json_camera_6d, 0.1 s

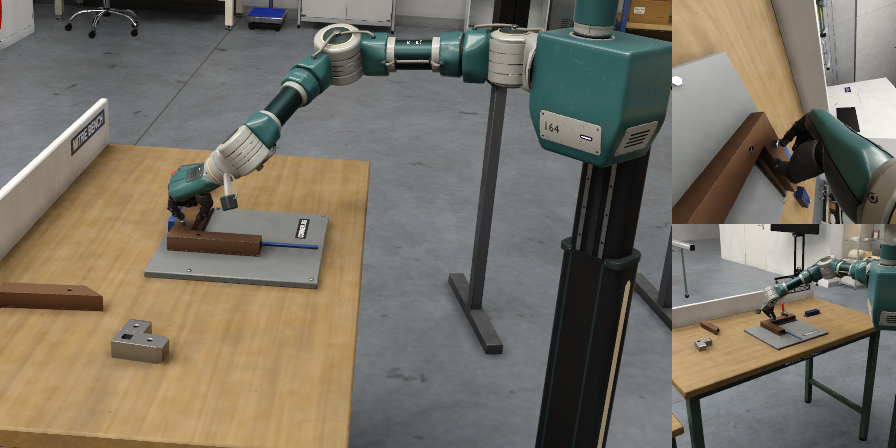R -288 -17 1965, -8 57 82, -100 -6 -5, 11, tips 15 28 125, 15 65 125, 6 43 74, -10 40 66, -21 40 59. Base. Camera 793, 5 -93 -37
{"arm": {"position": [-0.288, -0.017, 1.965], "rotation": [-0.024, 0.820, -0.573, -0.997, -0.064, -0.050], "gripper": 0.011, "thumb": [0.015, 0.028, 0.125], "index": [0.015, 0.065, 0.125], "middle": [0.006, 0.043, 0.074], "ring": [-0.010, 0.040, 0.066], "little": [-0.021, 0.040, 0.059]}, "base": [0.000, 0.000, 0.000]}

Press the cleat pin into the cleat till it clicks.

{"arm": {"position": [-0.285, -0.011, 1.969], "rotation": [-0.005, 0.820, -0.573, -0.998, -0.036, -0.042], "gripper": 0.011, "thumb": [0.015, 0.029, 0.125], "index": [0.015, 0.064, 0.126], "middle": [0.006, 0.043, 0.074], "ring": [-0.010, 0.041, 0.065], "little": [-0.021, 0.040, 0.059]}, "base": [0.000, 0.000, 0.000]}
